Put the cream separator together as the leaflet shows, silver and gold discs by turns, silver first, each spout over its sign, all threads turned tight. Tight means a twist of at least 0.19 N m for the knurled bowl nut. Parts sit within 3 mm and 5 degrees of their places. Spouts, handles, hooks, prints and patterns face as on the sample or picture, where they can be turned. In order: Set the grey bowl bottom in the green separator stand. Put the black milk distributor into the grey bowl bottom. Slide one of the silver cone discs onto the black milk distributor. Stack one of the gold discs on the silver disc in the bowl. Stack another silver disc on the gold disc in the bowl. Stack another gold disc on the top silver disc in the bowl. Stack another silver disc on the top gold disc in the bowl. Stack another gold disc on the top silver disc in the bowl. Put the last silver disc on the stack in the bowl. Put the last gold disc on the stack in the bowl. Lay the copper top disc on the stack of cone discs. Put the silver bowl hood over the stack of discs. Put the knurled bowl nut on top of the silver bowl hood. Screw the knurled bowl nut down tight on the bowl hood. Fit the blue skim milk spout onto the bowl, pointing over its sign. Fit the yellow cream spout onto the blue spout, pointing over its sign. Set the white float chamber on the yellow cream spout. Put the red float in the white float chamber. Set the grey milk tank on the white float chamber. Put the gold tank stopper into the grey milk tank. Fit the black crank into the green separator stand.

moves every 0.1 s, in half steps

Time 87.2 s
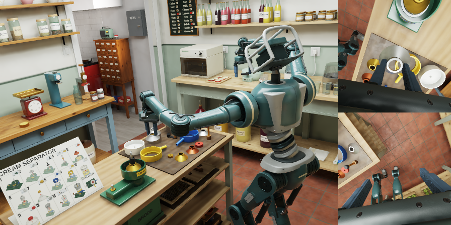C521 R608621720499600500588501548110e677579689 L454663603501600500413501549037e494627544

L435478418
L435478418500500502500
L433480418
L435482418
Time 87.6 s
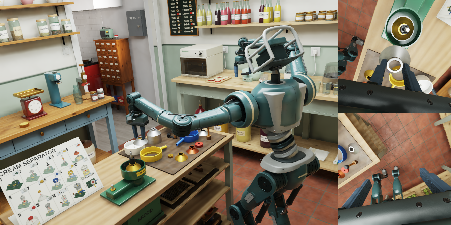C521 R608621720499600500588501548110e677579689 L441659588501600500413501549037e495625541

L438492422
L446502431498500502500
L463514454
L479520477
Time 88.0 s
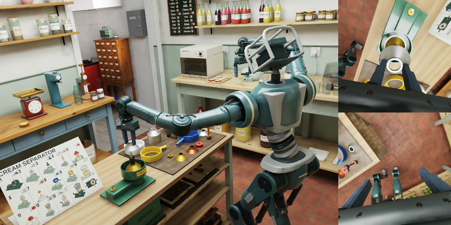C521 R608621720499600500588501548110e677579689 L430659573501600500413501549037e495626543

L490516491
hold
hold
hold
hold
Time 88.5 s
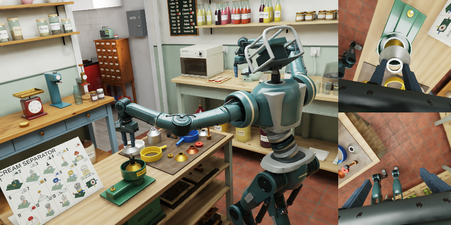C521 R608621720499600500588501548110e677579689 L429661572500600499413501549037e495626543

L502510500
L502522500
L502540500
L500554502
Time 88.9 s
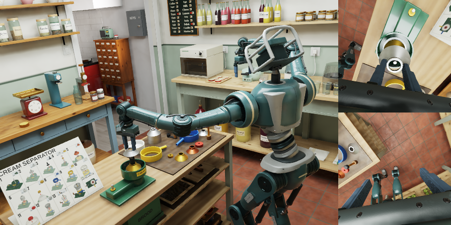C521 R608621720499600500588501548110e677579689 L429668572500600499413501549037e495626541

L500556500
L500550500
L500540500
L500532500
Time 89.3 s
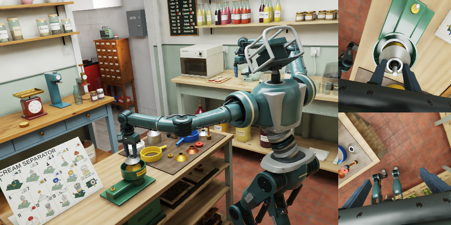C521 R608621720499600500588501548110e677579689 L429678572500600499413501549037e496626539

L500534500
L500538500
L500532500
L500520500
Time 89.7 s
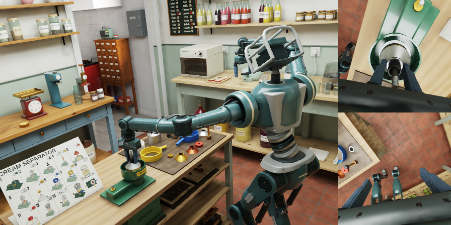C521 R608621720499600500588501548110e677579689 L429685572500600499413501549037e496626539

L500510500
hold
hold
L500500500500500498513
hold
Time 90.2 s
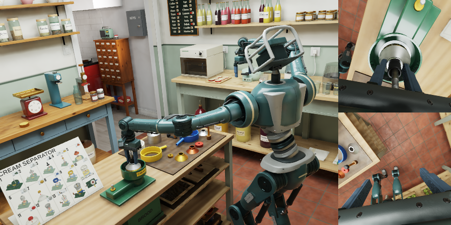C521 R608621720499600500588501548110e677579689 L429685572501600499413501549040e496626540

hold
hold
L500492500
L500474500
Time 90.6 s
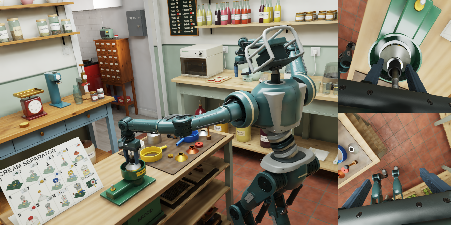C521 R608621720499600500588501548110e677579689 L429685572501600499413501549050e496626540

L510456509
L527444524
L546460539
L563496554
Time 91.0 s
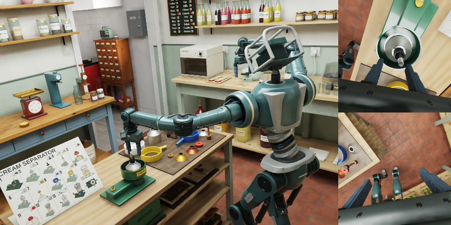C521 R608621720499600500588501548110e677579689 L434675577501600499413501549050e497624537

L573526562
L574536564502500500500
L574538564
L576538566
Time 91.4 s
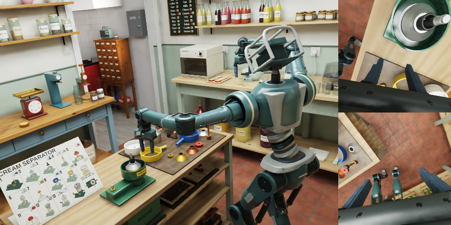C521 R608621720499600500588501548110e677579689 L448681589500600500413500549050e499623534

L576540566
L574538564
L572538564
L574538564
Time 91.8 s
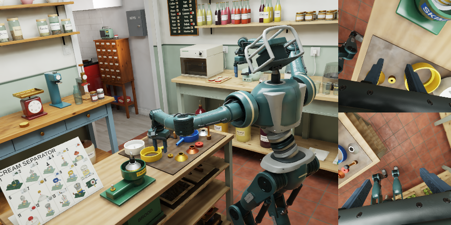C521 R608621720499600500588501548110e677579689 L467690604500600500413500549050e497625537

L574538564
L574536564
L571536562
L565534556
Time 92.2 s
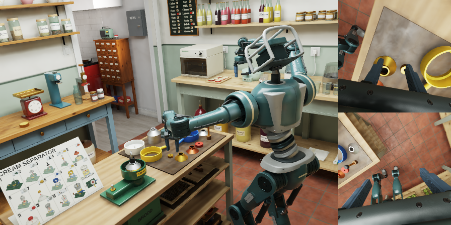C521 R608621720499600500588501548110e677579689 L481697617500600500413500549050e494631545

L553528545
L538518532
L521510517
L508504506
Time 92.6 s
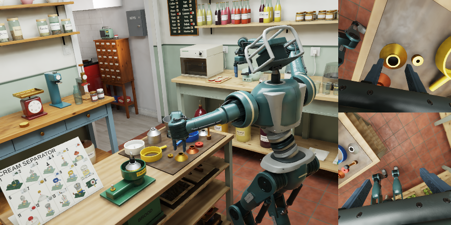C521 R608621720499600500588501548110e677579689 L491703625500600500413500549050e492635552

hold
hold
L500516498e498492502
L502530498e498496504
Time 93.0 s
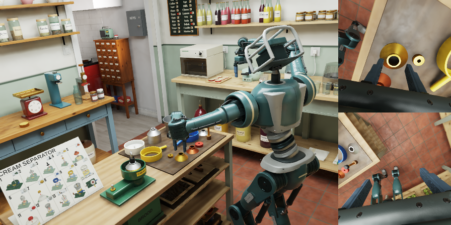C521 R608621720499600500588501548110e677579689 L492703626500600500413500549050e491635552

L502528500e500506502
L502522500
hold
L500504500
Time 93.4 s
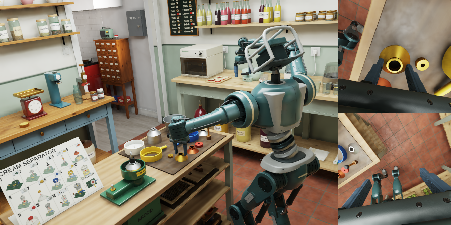C521 R608621720499600500588501548110e677579689 L492709625500600500413500549050e491636553

L500500500
L500500500500500500478
hold
hold
hold
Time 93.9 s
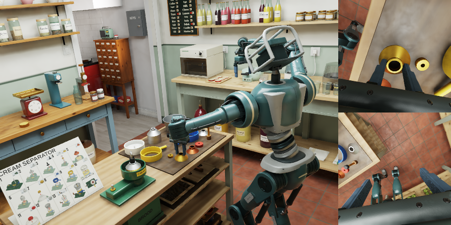C521 R608621720499600500588501548110e677579689 L492709625500600500413500549037e491636553

hold
hold
L500490500
L500474500
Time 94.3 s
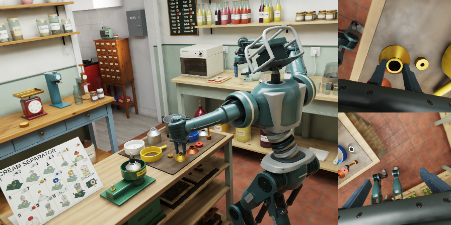C521 R608621720499600500588501548110e677579689 L492708626500600500413500549037e491636552

L498456498
L498440498
L490426491
L479412481
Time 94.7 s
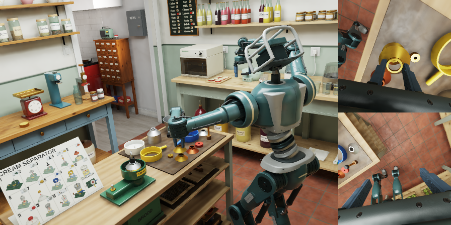C521 R608621720499600500588501548110e677579689 L490694624500600500413500549037e492633550

L464408468
L450416457
L439428448
L433438442
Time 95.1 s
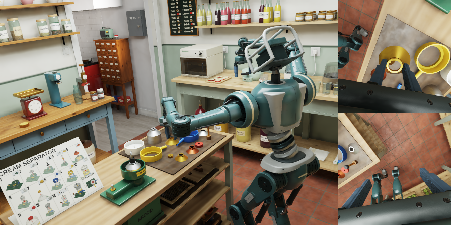C521 R608621720499600500588501548110e677579689 L479676614500600500413500549037e495627542

L427448438
L424458436
L422464433
L420468433
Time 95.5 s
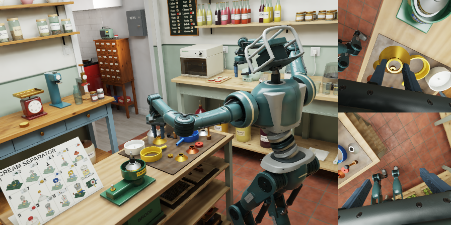C521 R608621720499600500588501548110e677579689 L463667600501600500413501549037e498624536

L418470433
L420472431
L420476431
L418478431
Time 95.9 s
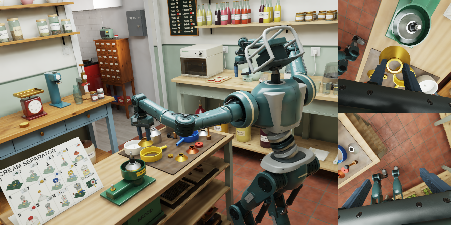C521 R608621720499600500588501548110e677579689 L445661585501600500413501549037e498623535

L420482433
L424490436
L439500450
L462512470
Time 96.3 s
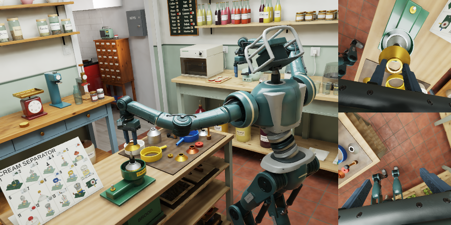C521 R608621720499600500588501548110e677579689 L430659573501600501413501549037e495626542

L481514485
L492508494
hold
hold
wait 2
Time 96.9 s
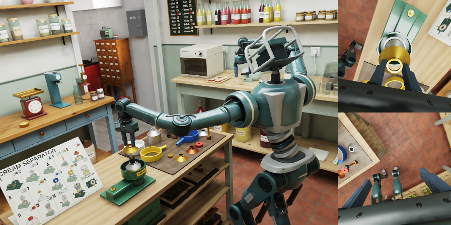C521 R608621720499600500588501548110e677579689 L429661572501600500413500549037e495626542

L500510500
L500522500
L498538500
L500550500
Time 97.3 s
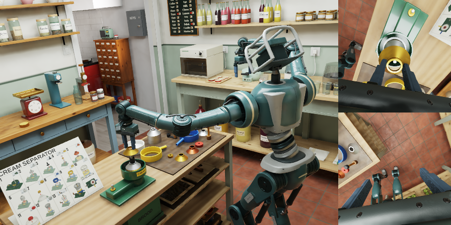C521 R608621720499600500588501548110e677579689 L429666572501600500413501549037e495626541

L500554500
L500552500
L500542500
L500532500
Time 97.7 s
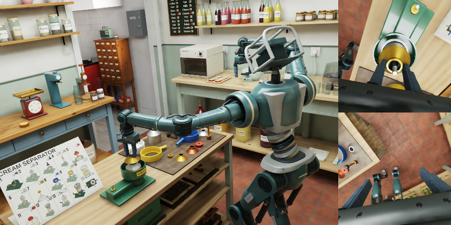C521 R608621720499600500588501548110e677579689 L429677572501600500413501549037e496626540

L500530502
L500534502
L500528500
L500518500
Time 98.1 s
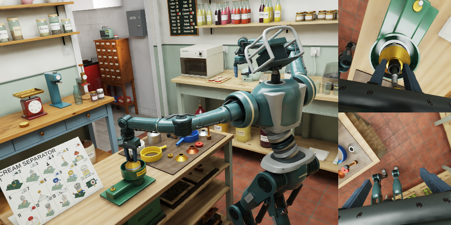C521 R608621720499600500588501548110e677579689 L429683572501600500413501549037e496626539

hold
L500502500
hold
hold
L500502500500500500514
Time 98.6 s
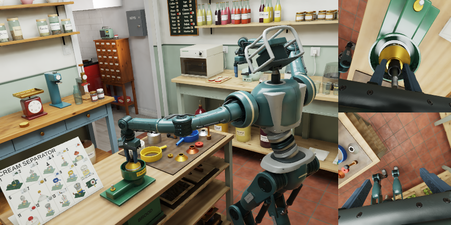C521 R608621720499600500588501548110e677579689 L429684572501600500413500549037e496626539

hold
hold
hold
L500490502
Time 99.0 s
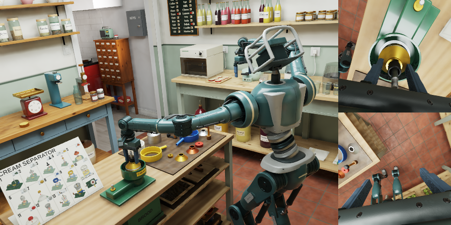C521 R608621720499600500588501548110e677579689 L429684572501600500413501549051e496626539

L502472502
L513460517
L534454540
L550462563
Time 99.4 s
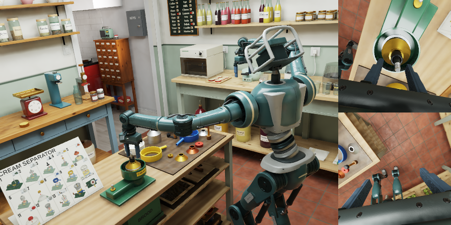C521 R608621720499600500588501548110e677579689 L432677576500600500413500549051e497625538

L562480578
L565496584
L567506584
L567512584
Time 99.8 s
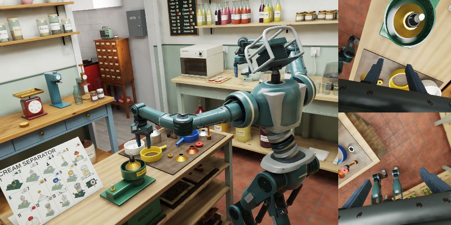C521 R608621720499600500588500548110e677579689 L446675594500600500413500549051e497625538

L567514584
L565516584
L565518584
L567518584e482518541
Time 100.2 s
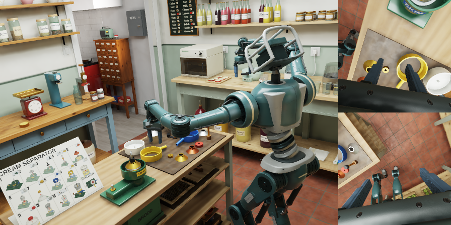C521 R608621720499600500588500548110e677579689 L461678612500600500413500549051e494629545

L567518584e481516545
L565518584
L565518584
L565518582
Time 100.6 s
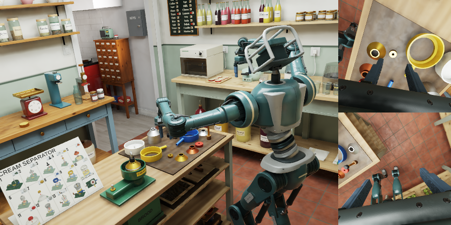C521 R608621720499600500588501548110e677579689 L473682628500600500413500549051e490633557

L565518582
L565518582
L567518584
L567518584
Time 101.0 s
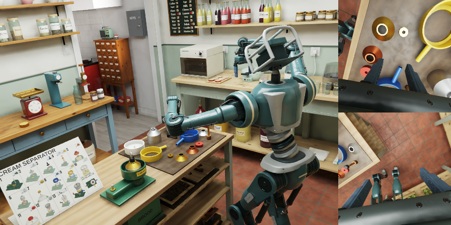C521 R608621720499600500588500548110e677579689 L490686648500600500413500549051e489640574

L565516584
L565516584
L565518582
L565518582
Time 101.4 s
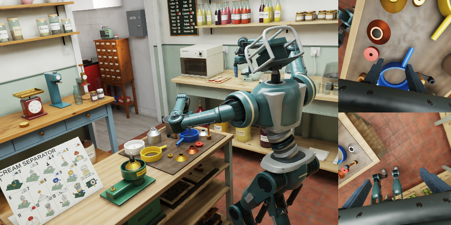C521 R608621720499600500588500548110e677579689 L504690666500600500413500549051e492645593

L565518584
L565518584
L567518582
L567522582
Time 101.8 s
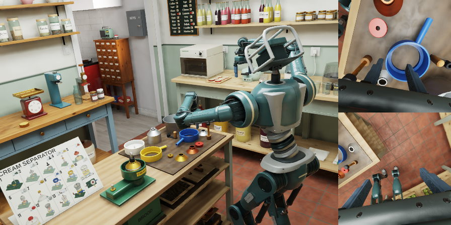C521 R608621720499600500588500548110e677579689 L518694684500600500413500549051e500647612

L565524582
L562528578
L556532571
L543532555
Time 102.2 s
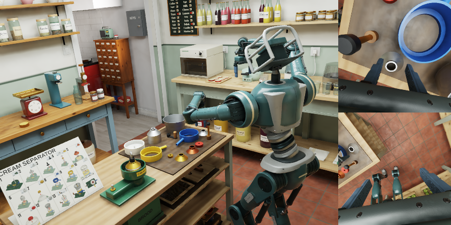C521 R608621720499600500588500548110e677579689 L532700701500600500413500549051e514649628

L526530534
L511522515
hold
hold
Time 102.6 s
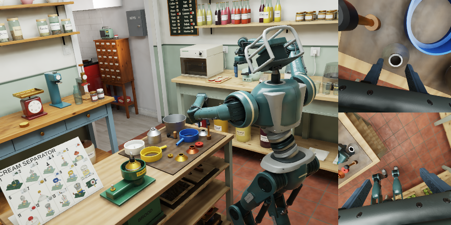C521 R608621720499600500588501548110e677579689 L536704706499600500413499549051e519650632

hold
L498510500
L496520502
L496526502498500498500
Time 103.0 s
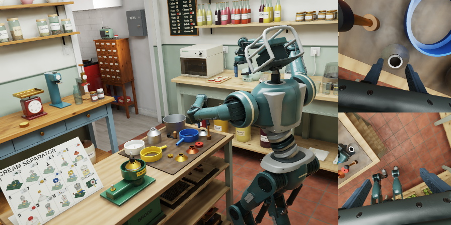C521 R608621720499600500588501548110e677579689 L535706706500600500413499549051e519651632

L498524500
L500518498500500500500
L500510500
L498504500
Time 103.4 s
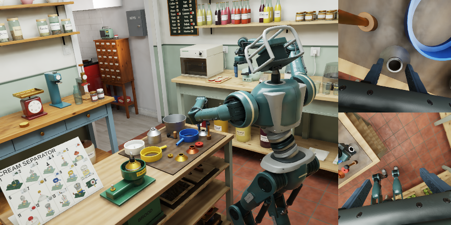C521 R608621720499600500588501548110e677579689 L535710706500600500413500549051e520652632

hold
L500500500500500500478
hold
hold
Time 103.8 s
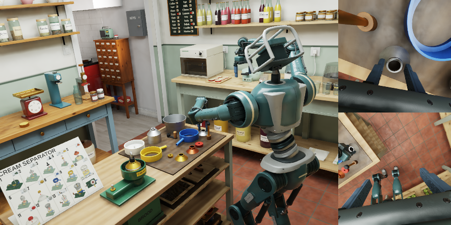C521 R608621720499600500588501548110e677579689 L535711706500600500413500549041e520652632

hold
hold
hold
L500498500
L500484500
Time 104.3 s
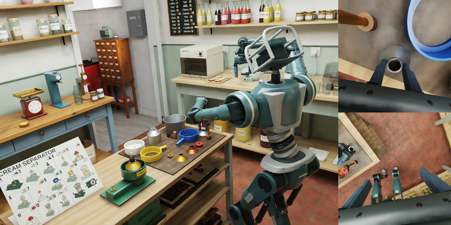C521 R608621720499600500588501548110e677579689 L535710706500600500413500549037e520652632

L500464500
L498446498
L494434494
L483420481
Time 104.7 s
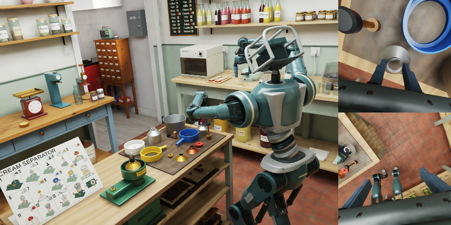C521 R608621720499600500588501548110e677579689 L534700705500600500413500549037e517648632

L472414464
L457424443
L446442431
L436460420
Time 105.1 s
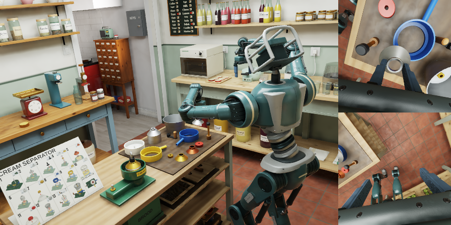C521 R608621720499600500588501548110e677579689 L526684694500600500413500549037e506642623

L433472416
L433480414
L433482414
L433482416
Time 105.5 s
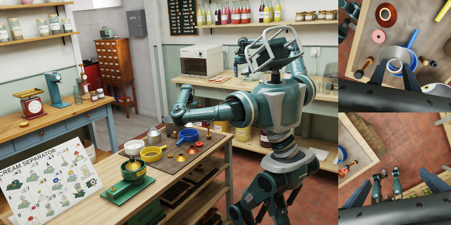C521 R608621720499600500588501548110e677579689 L509678673500600500413500549037e495640604

L433482416
L433482416
L433482414
L433480414
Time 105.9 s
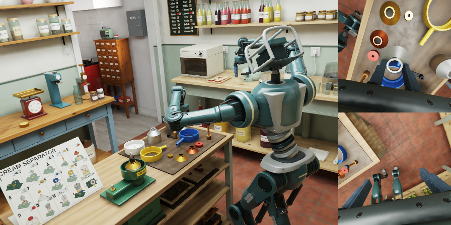C521 R608621720499600500588501548110e677579689 L495674655500600500413500549037e489638585

L433480414
L433480416
L433482416
L433482416
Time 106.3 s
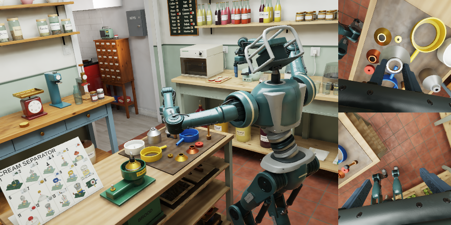C521 R608621720499600500588501548110e677579689 L482670639501600500413501549037e488634567

L433480416
L433480416
L433482414
L433482414
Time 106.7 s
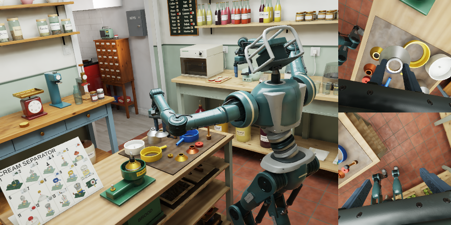C521 R608621720499600500588501548110e677579689 L467666620501600500413501549037e491630552

L433480416
L433480416
L433480416
L433482414500500502500
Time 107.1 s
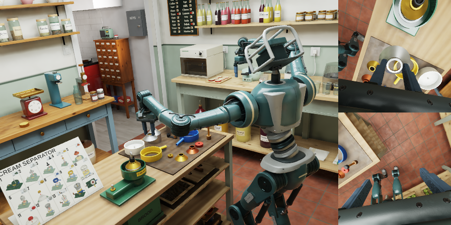C521 R608621720499600500588501548110e677579689 L452662602501600500413501549037e494627543

L433482414
L433482414
L433484416
L436494422
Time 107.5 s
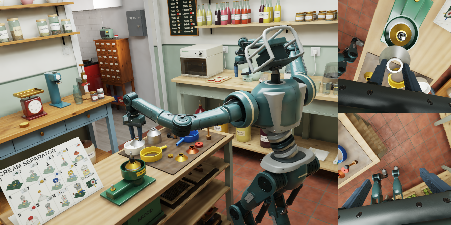C521 R608621720499600500588501548110e677579689 L436658581501600500413501549037e495625541

L444504431
L461516452
L477522475498500502500
L490516491
